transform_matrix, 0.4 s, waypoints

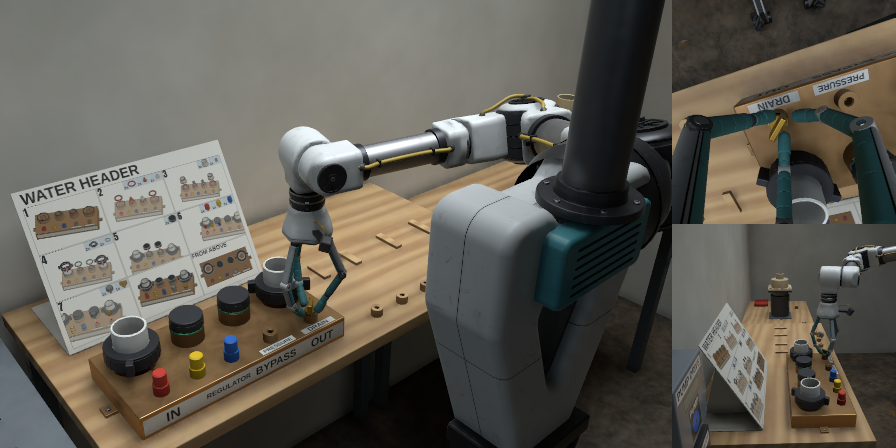R 518 -121 80, 0 0 -100, 73 68 0, 22, tips 0 -17 199, 15 9 200, -15 9 199. Base. Camera -284 510 787, 67 -58 -47, -65 -76 1
matrix: -0.680 0.733 -0.003 0.518 0.733 0.680 0.004 -0.121 0.005 0.001 -1.000 0.080; gripper: 0.022; thumb: 0.000 -0.017 0.199; index: 0.015 0.009 0.200; middle: -0.015 0.009 0.199
base: 0.000 0.000 0.000

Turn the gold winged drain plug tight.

matrix: -0.339 0.941 0.001 0.522 0.941 0.339 0.000 -0.122 0.000 0.001 -1.000 0.080; gripper: 0.023; thumb: 0.000 -0.018 0.199; index: 0.016 0.009 0.200
